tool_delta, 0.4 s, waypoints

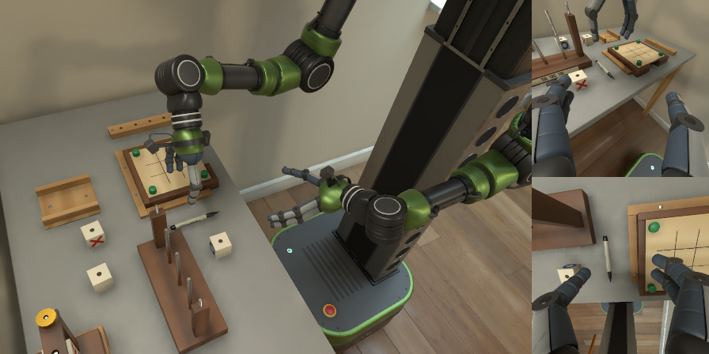R -102 709 582, -10 99 -10, -47 4 88, 85, tips 0 -51 145, 12 51 146, -12 51 146. L 119 710 568, -91 38 20, 21 0 98, 126, tips 0 75 145, 12 -74 147, -12 -74 147. Base. Camera 1619, 9 75 65, 99 -11 0

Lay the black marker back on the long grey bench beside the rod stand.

R445542446499536497541t500476500i500523501m500523500 L500500500 B500500500
